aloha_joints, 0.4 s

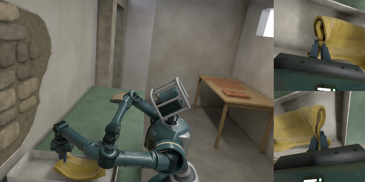R joints 128 -16 -113 80 -55 63 -9, 394 169 117, 19 9 -98, -98 -2 -19, 8. L joints 98 21 -87 49 -84 97 -59, 613 181 119, 0 -8 -100, -100 -4 0, 10. Torso joints 261. Base. Camera 217 1096 866, 3 -95 -31, -99 -6 10
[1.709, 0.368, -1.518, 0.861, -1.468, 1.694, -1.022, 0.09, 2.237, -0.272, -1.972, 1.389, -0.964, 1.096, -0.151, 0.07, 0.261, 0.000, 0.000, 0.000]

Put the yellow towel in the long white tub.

[1.639, 0.384, -1.535, 0.897, -1.497, 1.615, -1.022, 0.05, 2.168, -0.299, -2.026, 1.411, -1.002, 1.027, -0.117, 0.05, 0.261, 0.000, 0.000, 0.000]
